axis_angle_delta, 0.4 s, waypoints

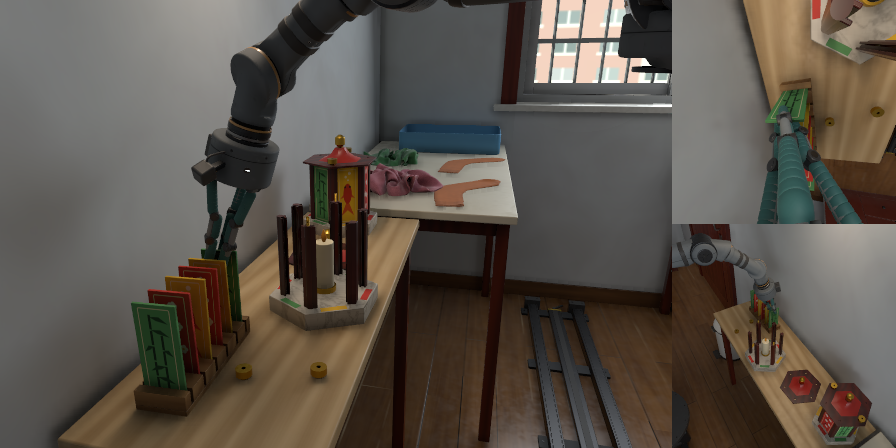R 794 -91 906, 31 1 -95, -79 -55 -27, 11. Base. Camera 397 611 1214, 26 -91 -31, -96 -27 -1

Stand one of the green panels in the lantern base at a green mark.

position: -3.9 -3.8 13.0; rotation: 0.00 0.04 -1.00 16.6; gripper: 0.8
base: 0.0 0.0 0.0
